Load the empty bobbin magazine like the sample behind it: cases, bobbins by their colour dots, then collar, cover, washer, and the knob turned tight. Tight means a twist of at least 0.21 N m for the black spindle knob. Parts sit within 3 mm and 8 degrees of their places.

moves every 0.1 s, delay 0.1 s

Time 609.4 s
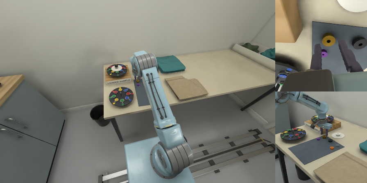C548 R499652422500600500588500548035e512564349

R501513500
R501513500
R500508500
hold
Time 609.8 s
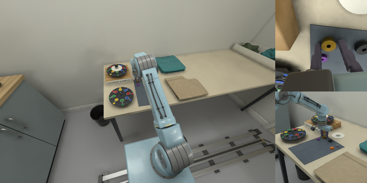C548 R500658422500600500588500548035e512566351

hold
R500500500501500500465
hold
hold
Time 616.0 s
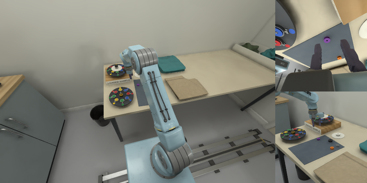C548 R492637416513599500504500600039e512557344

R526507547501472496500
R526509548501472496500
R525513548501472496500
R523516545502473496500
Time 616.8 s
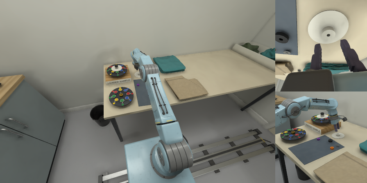C548 R511650450517597517429500571039e521586362

R502508504502484498500
R499503501501494500500
hold
hold
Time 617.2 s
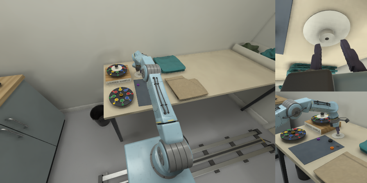C548 R511652451515597521420500560039e523585362

R502504500
R503509499
R503513499
R501513500
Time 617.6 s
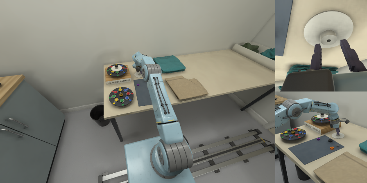C548 R512655451515597521420500560039e523586362

R500509500
hold
hold
R500500500499500500461
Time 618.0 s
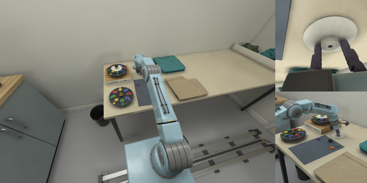C548 R512658451515597521420499560039e523587363

hold
hold
hold
hold
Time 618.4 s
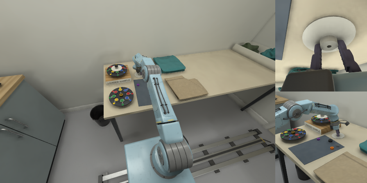C548 R512657451515597520420500560033e523587363

hold
R500499500
R500492500
R499484498
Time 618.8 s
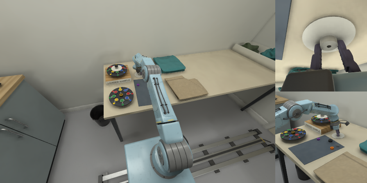C548 R512656451515597520420500560033e523587363

R496475490
R491469481
R485468469
R481473460
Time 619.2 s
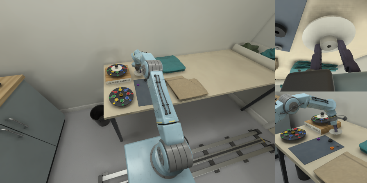C548 R508644443515597521420500560033e522572356

R479478455
R477482451
R477487451500501500500
R475489450
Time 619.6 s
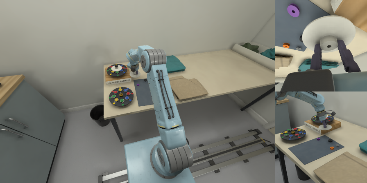C548 R499636423515597521420500560033e519552342

R475491450
R476494449
R476496449
R475497449
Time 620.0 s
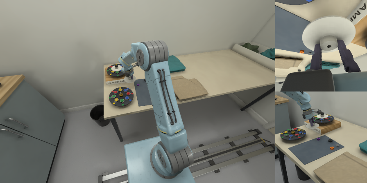C548 R488633401515597521420500560033e515541329

R476498450
R476500451
R479502456
R482504464
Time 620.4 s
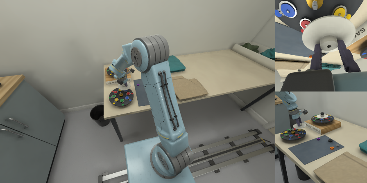C548 R478633382515596521420500560033e512535320

R487505474
R491506483
R496504492
hold
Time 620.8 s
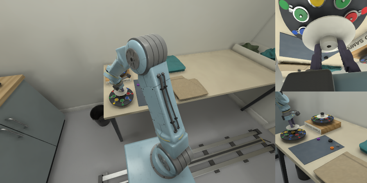C548 R473635372516597521420500560033e508533314

hold
hold
R500503500
R500506500
R500511500
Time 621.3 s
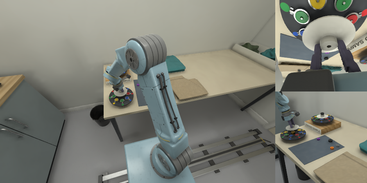C548 R473637372516597521420500560033e508533315

R500513500e492505503
R500513500
R500509500
hold
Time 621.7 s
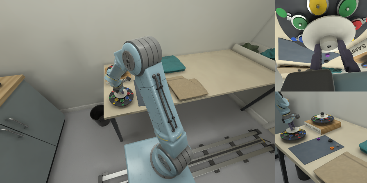C548 R473642372516597521420500560033e505535316

R500501500
hold
hold
R500504500
R500508500
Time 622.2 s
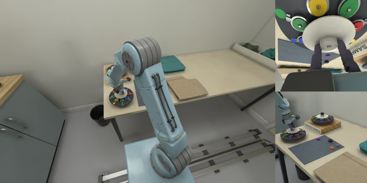C548 R473643372515597521420500560033e505536317

R500508501
R500505500500500500510
R500502500500500500504
R500499500
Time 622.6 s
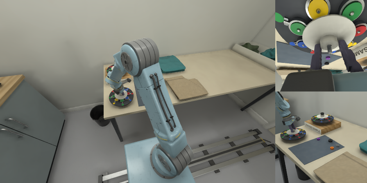C548 R473645372516597521420500560039e504537318

R500493500
R502487500
R510485506499500501500
R519488514
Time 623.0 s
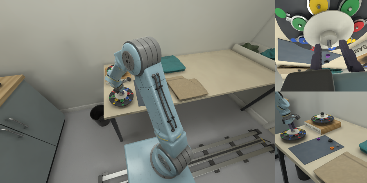C548 R475641373515597520420500560037e507535317

R529493523498500502500
R535497528497500502492
R540500532497500502500
R540501532497500502500
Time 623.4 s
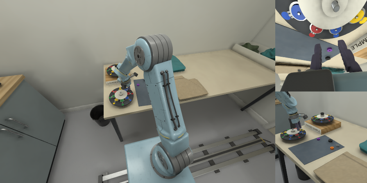C548 R490639384513598517420500560029e517535322

R539501532497500502500
R540502533497500502500
R541503533497500502500
R540504532497500502500
